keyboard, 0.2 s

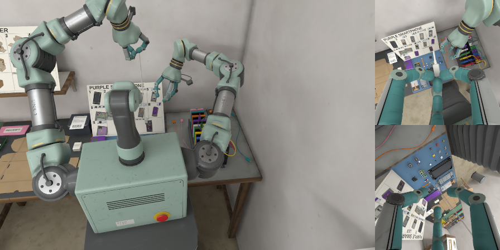R -102 657 954, -37 87 -34, -67 -50 -55, 44, tips 0 -30 147, 26 15 147, -26 15 147. L -188 397 866, 10 87 49, 94 -25 24, 7, tips 0 13 133, 11 -9 133, -6 -3 129. Base. Camera 1002, 1 66 75, 100 -2 0

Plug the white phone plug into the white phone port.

R> a22 f8 s1 x1 L> a1 x7 index -3 1 -1 middle 2 0 -1
